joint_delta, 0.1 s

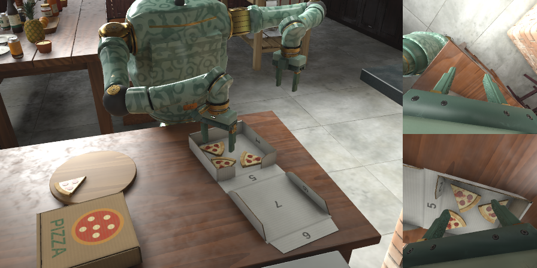R joints 84 18 -75 95 117 -124 -2, 495 -42 88, -1 1 -100, -87 -49 0, 89. L joints 118 80 -102 139 131 -111 25, 349 313 154, -1 1 -100, 94 34 -1, 60. Torso joints 242. Base. Camera 1359 -466 718, -78 33 -53, 41 91 -3

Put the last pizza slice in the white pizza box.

R507546512537530483517500 L498499499500497502500500 T501
